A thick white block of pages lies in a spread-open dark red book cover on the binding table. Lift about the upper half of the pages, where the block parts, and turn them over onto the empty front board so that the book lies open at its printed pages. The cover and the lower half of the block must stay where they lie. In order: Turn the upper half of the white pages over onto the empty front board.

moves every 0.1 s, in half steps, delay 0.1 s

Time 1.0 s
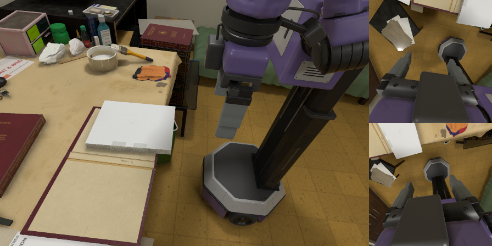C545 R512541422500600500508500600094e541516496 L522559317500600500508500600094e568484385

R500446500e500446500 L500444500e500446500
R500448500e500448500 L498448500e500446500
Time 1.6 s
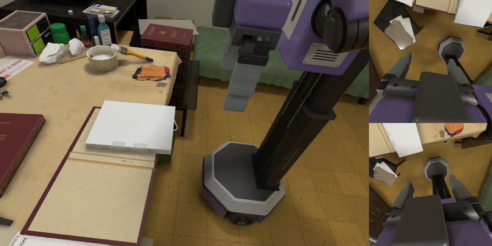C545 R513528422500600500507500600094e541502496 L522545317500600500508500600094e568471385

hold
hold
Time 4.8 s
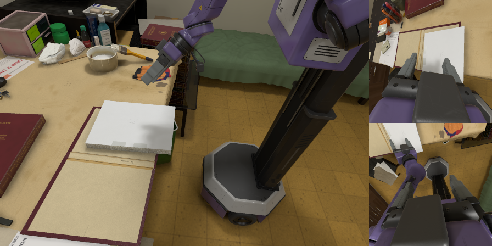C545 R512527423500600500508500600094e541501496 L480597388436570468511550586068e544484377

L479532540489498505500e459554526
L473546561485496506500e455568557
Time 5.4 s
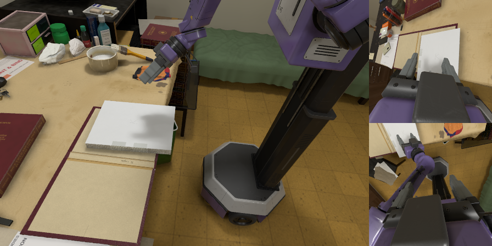C545 R512527424500600499508501600094e541501496 L476603397434565462508556583064e535496377

L481538540485494504500e470570537
L477548560481494504500e467588559
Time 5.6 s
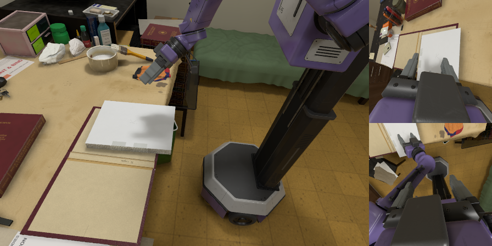C545 R513527422500600500508500600094e541501496 L476604396434565461507557582060e533499373

L482538552e472578531
L493518527e476560481
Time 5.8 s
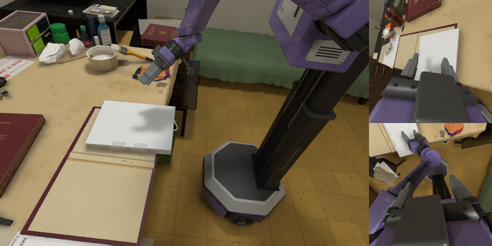C545 R513527422500600500507500600094e541501496 L473608402434561456505562579060e530506378

L497508506496500502495e480548462
L492526517488496501500e485564510
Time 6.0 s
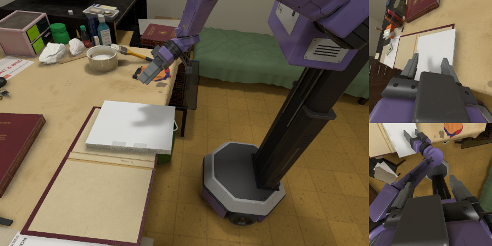C545 R512527424500600499508501600094e541501496 L473610405434560455504563577054e528512378

L481554544476490499495e493596576
L474580568464488498500
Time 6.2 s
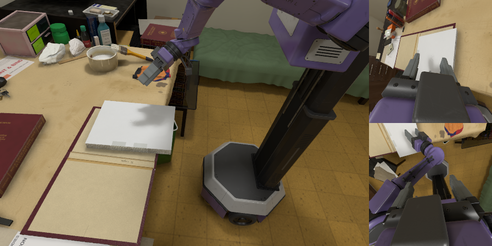C545 R513527422500600500507500600094e541501496 L472611405435559452503565576049e526516376

L476590570458486495496
L484582551458488493500
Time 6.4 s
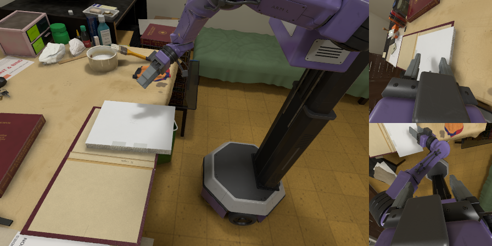C545 R513527422500600500507500600094e541501496 L470618410438554443501573568046e526526385

L493570527465490492500e547632584
L499552508473494493500e541608551
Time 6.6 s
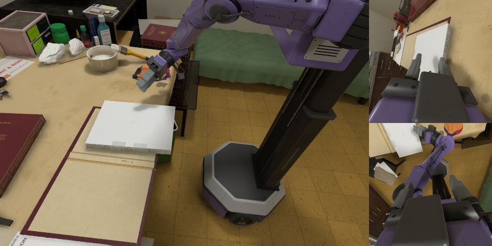C545 R512527423500600500508500600094e541501496 L468626415441548434500581559046e529538396

L500540500479496494500
L500524500
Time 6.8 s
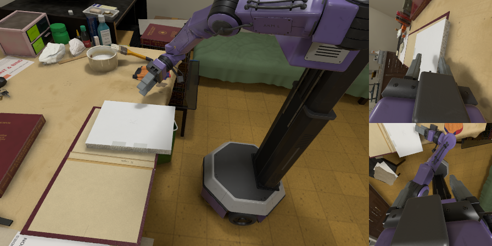C545 R513527422500600500508500600094e541501496 L468630415444544430501585552046e533548401

hold
L500502502498500500500
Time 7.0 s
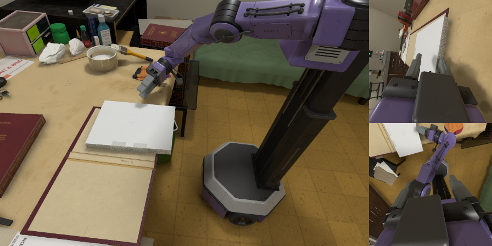C545 R513527422500600500507500600094e541501496 L468632415445542428502587549046e535553403

hold
hold
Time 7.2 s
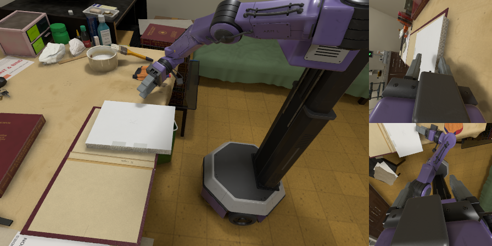C545 R512527423500600500508500600094e541501496 L468632415445541427502587548046e536554404

L500500498
hold
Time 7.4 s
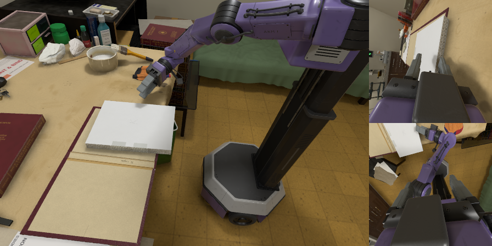C545 R513527422500600500508500600094e541501496 L468632415445541427502587548046e536554404

hold
L501508494
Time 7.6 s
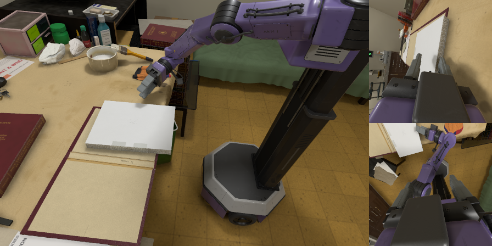C545 R512527423500600500508500600094e541501496 L468632415445541427502588548046e536554404

L504518486
L504528480
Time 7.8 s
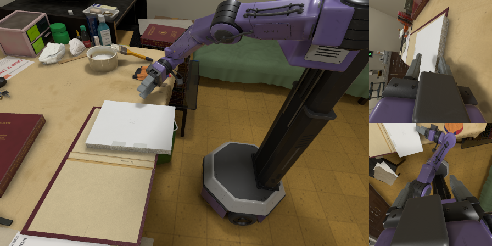C545 R513527423500600500508500600094e541501496 L468633415445541427502588548046e536554404

L502532480
L500528482
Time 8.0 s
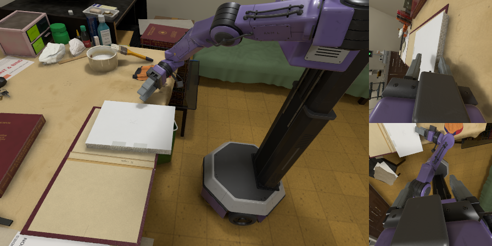C545 R513527422500600500508500600094e541501496 L469635413445541427502588548046e536556403

L500520484
L500510484
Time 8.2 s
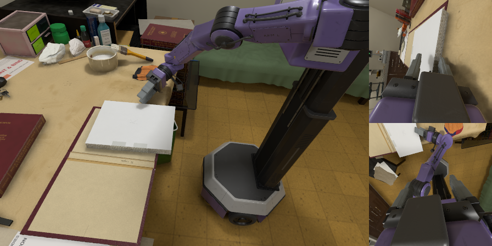C545 R512527422500600500508500600094e541501496 L469638411445541427502588548046e536558402

L500504486
L499500488
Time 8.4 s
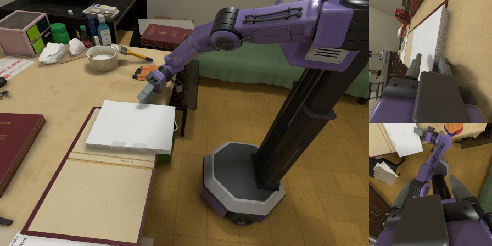C545 R513527423500600500508500600094e541501496 L469638410445541427502588548046e536558402

L499496490500500500497
L499494488
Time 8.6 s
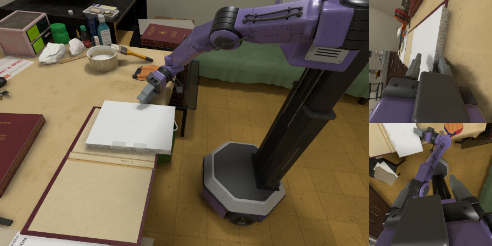C545 R513527423500600500508500600094e541501496 L469638410445541428502587549046e536558401

hold
L499496488
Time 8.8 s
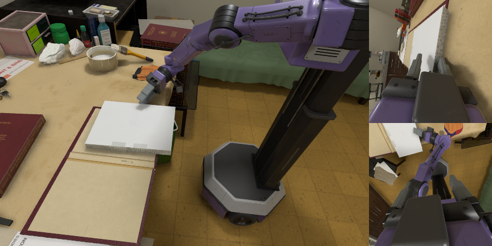C545 R513527423500600500508500600094e541501496 L469638409444542428502587549044e535556401

L499494490
L499492490
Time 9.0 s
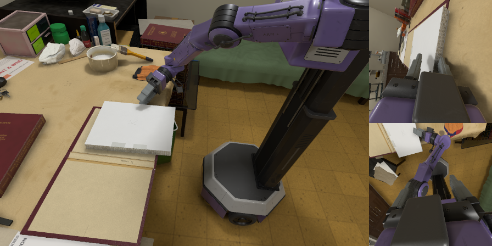C545 R512527423500600500508500600094e541501496 L469638409445542428502587549044e534556400

L499492490
L499492490
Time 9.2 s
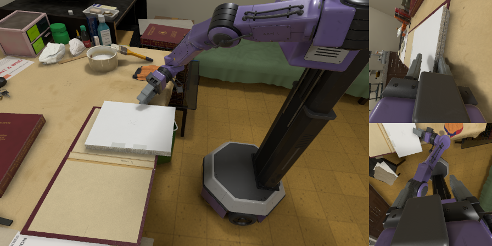C545 R512527423500600500507500600094e541501496 L469637408445542428502587549044e534555400

L499490490
L499486492
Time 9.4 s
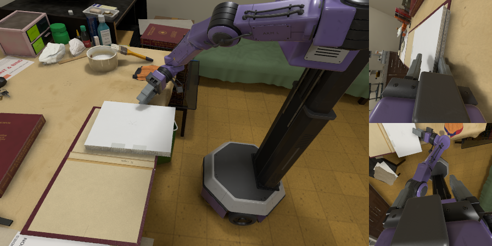C545 R512527423500600500507500600094e541501496 L469637408445542428502587549044e534554399

L499482492
L499474492496500502500
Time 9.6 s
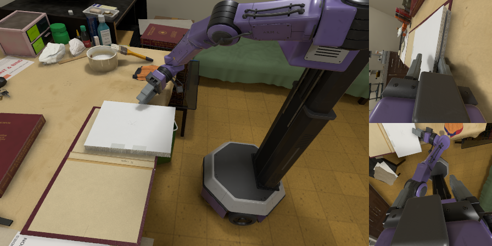C545 R512527423500600500508500600094e541501496 L469636407445542428502587549044e533553399

L499466492492500501500
L499454492490500501500
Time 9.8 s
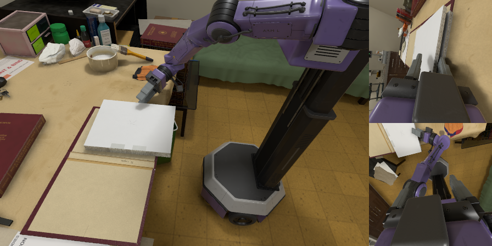C545 R512527423500600500508500600094e541501496 L469634407445541428502588548044e532552399

L501448492490498501500
L501456494492498501500
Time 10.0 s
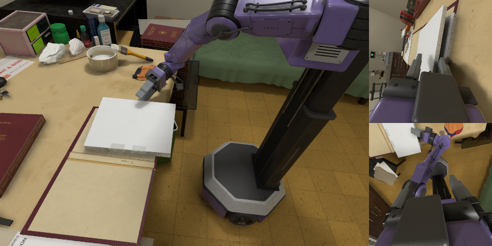C545 R512527422500600500508500600094e541501496 L469631406445539426502589546044e532549399

hold
L500490498
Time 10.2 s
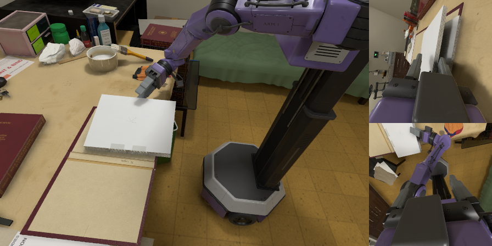C545 R512527423500600500508500600094e541501496 L469627406445537425501590544044e531546399

hold
hold
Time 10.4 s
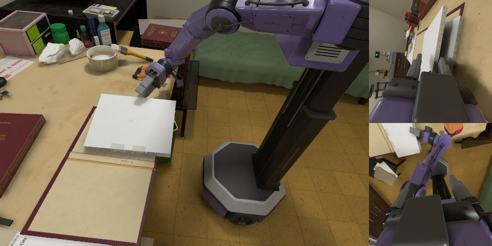C545 R512527423500600500508500600094e541501496 L468627406445537425501590543044e531545399

L501476494498500500500
L502452486
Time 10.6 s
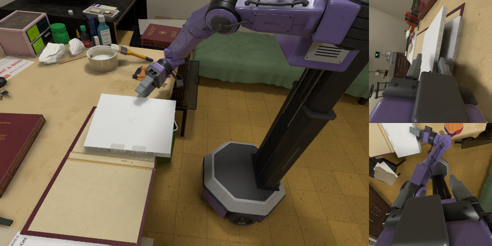C545 R512527423500600500508500600094e541501496 L468626406445537425501590543044e531545399

L499420472
L499404456502500502500
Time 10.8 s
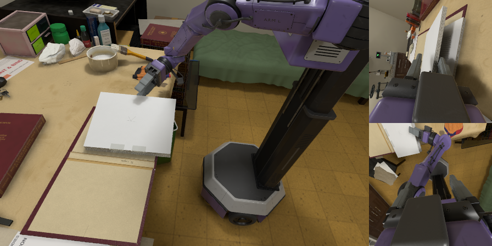C545 R512527423500600500508500600094e541501496 L468622405445537425502590543044e530542398

L501396442506506505500e480382429
L506400430513514510500
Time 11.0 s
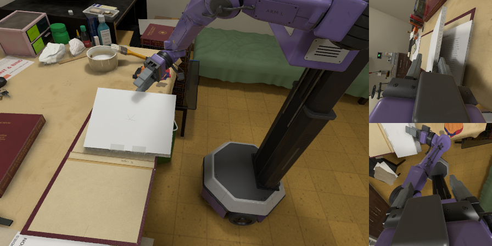C545 R512527423500600500508500600094e541501496 L468614401444537426501590543044e529534395

L519414424521522512500
L533430419529524513500
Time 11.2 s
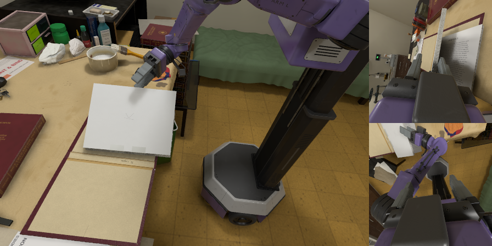C545 R512527423500600500508500600094e541501496 L468606396440538430501588547044e527524388

L547448421534524516500
L555458426536524516497
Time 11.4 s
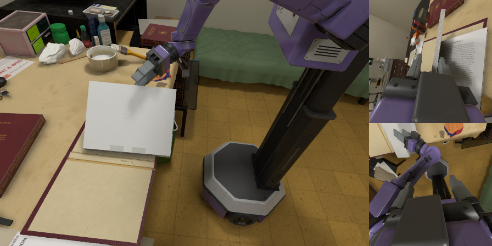C545 R512527423500600500508500600094e541501496 L471600389433541438502584554043e527514378

L560468430538524518500
L562472433538522518494
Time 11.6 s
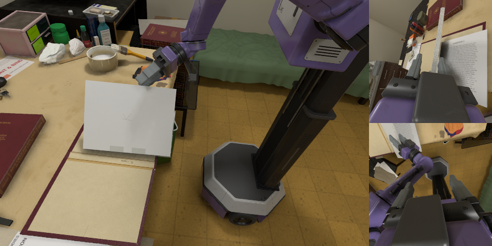C545 R512527422500600500508500600094e541501496 L475597383427544448502578563041e529506367

L562478433540520521500e546464376
L560482432540520521497
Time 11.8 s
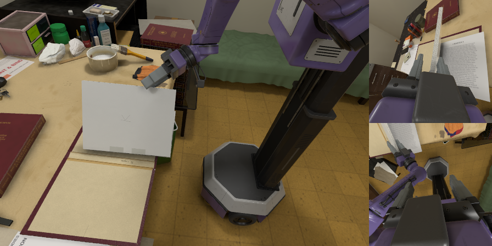C545 R512527423500600500508500600094e541501496 L480595377421545458502570571038e532501357

L554486436540520523500
L547488439537520526497
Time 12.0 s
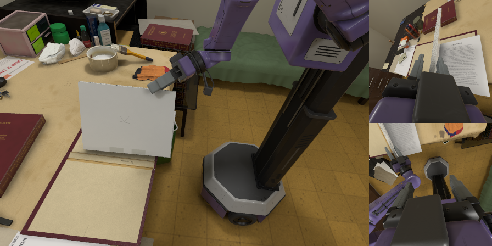C545 R512527423500600500508500600094e541501496 L485593372416544468502561579035e536499347

L539492444535518530500
L532494447533518532500
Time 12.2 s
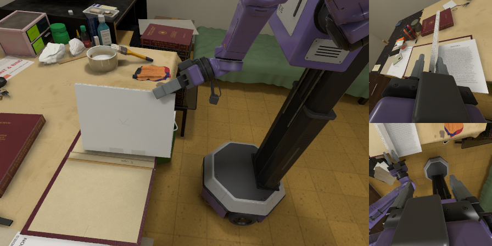C545 R513527422500600500508500600094e541501496 L489592367412541477503553585032e541498338

L526498451533516532500e527522443
L520498452532514534495e520532446
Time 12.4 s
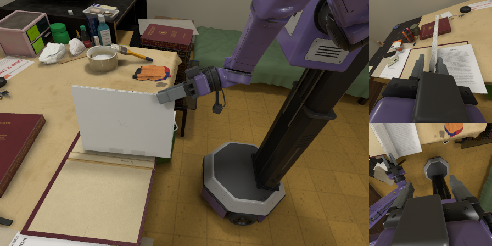C545 R513527422500600500508500600094e541501496 L491592362407534486503544590032e544498333

L517502454534512534500
L513504455536512534497
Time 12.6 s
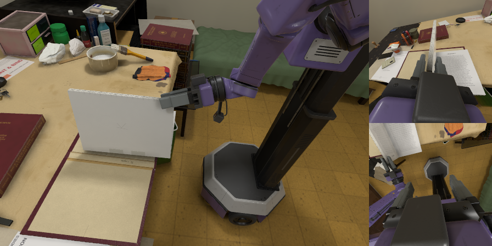C545 R513527423500600500508500600094e541501496 L493592358404527492502536593027e546500328

L511508457536510534500
L509508459539508533497
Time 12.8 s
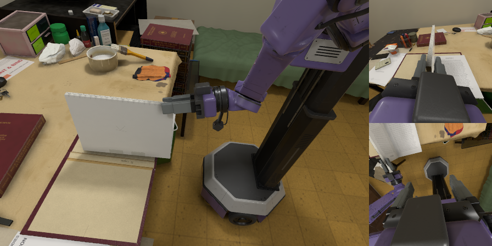C545 R513527422500600500508500600094e541501496 L494592355402518498502526597024e547504324

L508510461539506533500
L506510462539504531496
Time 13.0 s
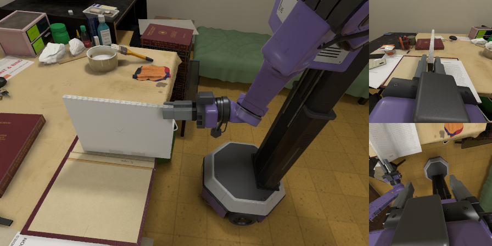C545 R513527422500600500508500600094e541501496 L495593351400508501502515599021e548509320

L506512464541502531500
L504512464541500529492
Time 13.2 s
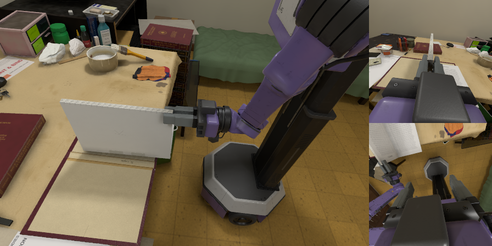C545 R513527422500600500508500600094e541501496 L495594348400499503503504600017e549515316

L506514466541498529500
L504516462541496525500
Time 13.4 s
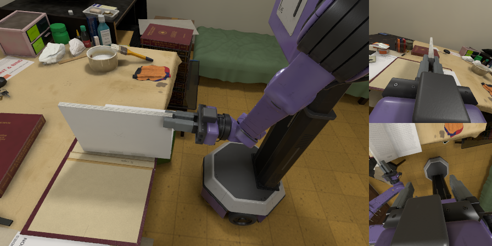C545 R513527422500600500508500600094e541501496 L495595345401490503504492600014e551521313

L503522452542494517500
L501528438545496509500
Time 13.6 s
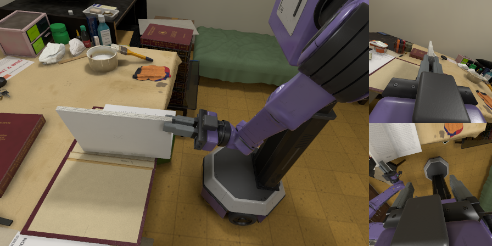C545 R513527423500600500508500600094e541501496 L496595342402482500504480598013e553527310

L502534432548498501500
L500538430553500498500
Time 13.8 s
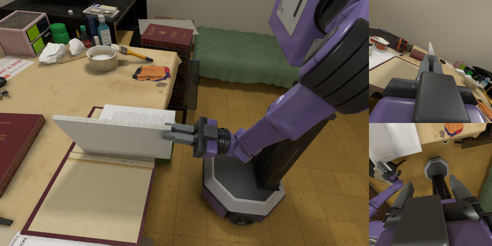C545 R513527422500600500507500600094e541501496 L496598336402479497503468595012e554530309

L500544432551500496500
L500548434551500496500
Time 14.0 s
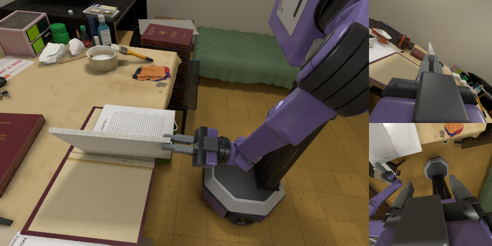C545 R513527422500600500507500600094e541501496 L496601330402481494503454589012e554531309

L499552437551500498500
L497556439551500498500
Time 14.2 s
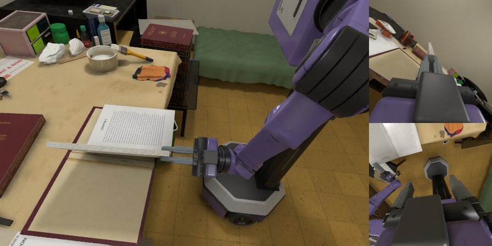C545 R513527422500600500508500600094e541501496 L496605324402483491503442581012e553532310

L496560443551500498500
L496564449549500497500
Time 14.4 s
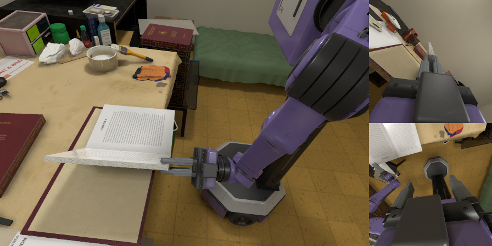C545 R513527422500600500508500600094e541501496 L496609319402484488503430572012e552535310

L497568453549500497500
L497570459549500497510
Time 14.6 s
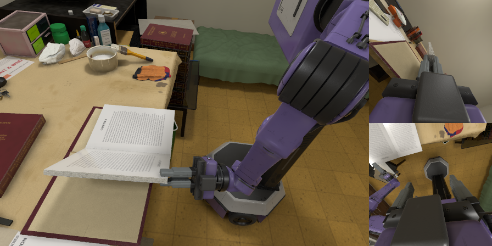C545 R513527422500600500508500600094e541501496 L495615315402487486502421561012e551538312

L498568468549500493500
L497564475546498489513
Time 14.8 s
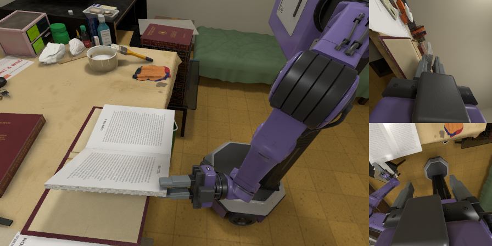C545 R512527422500600500508500600094e541501496 L495621311402489485502413549023e549542313

L496556483540498480500
L493550489535496472505
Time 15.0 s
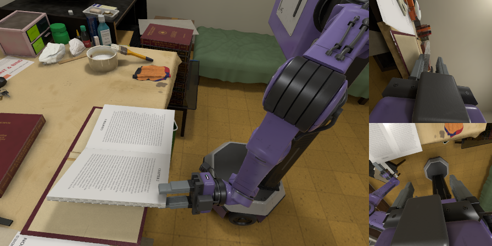C545 R512527422500600500508500600094e541501496 L495626309401495484499407537033e548545314

L493544493530496463500
L493540495527496459500
